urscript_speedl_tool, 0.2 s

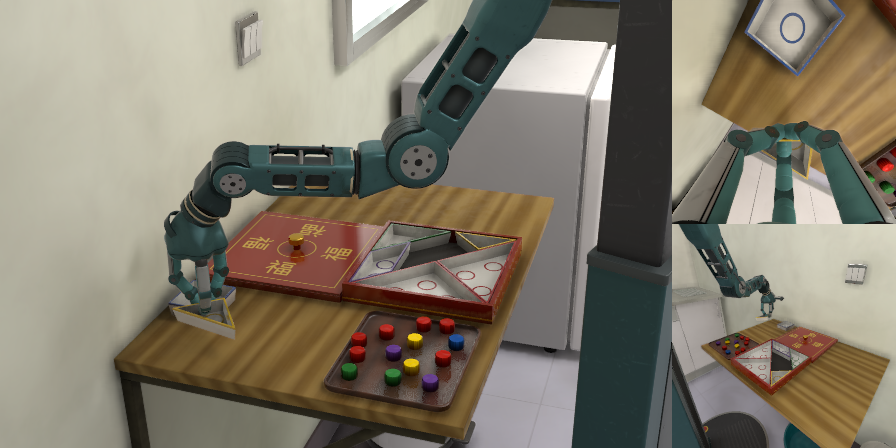R -238 740 1269, -1 100 0, 97 1 -25, 0, tips 0 -5 152, 6 3 151, -9 5 152. Base. Camera 820, -2 43 90, 100 4 0

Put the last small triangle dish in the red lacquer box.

speedl(in_tool([0.143, 0.126, -0.041, -0.02, 0.01, 0.61]), a=5)
rq_move(192)
set_thumb([0.000, 0.000, 0.000])
set_index([0.000, 0.000, 0.000])
set_middle([0.000, 0.000, 0.000])
set_base([0.000, 0.000, 0.00])
